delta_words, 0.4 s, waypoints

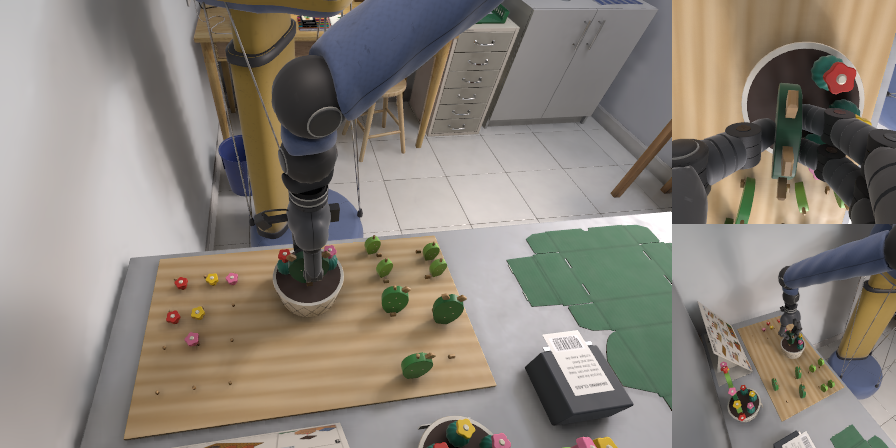R -25 580 414, 0 100 4, -18 -4 98, 10, tips 0 -16 176, 15 17 177, -15 16 178. Base. Camera 740, 3 75 66, 100 -4 0

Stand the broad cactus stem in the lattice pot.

R right 2 down 2 away 1 tipnear 1 close 10t500519491i500485494m500484494 B500500500
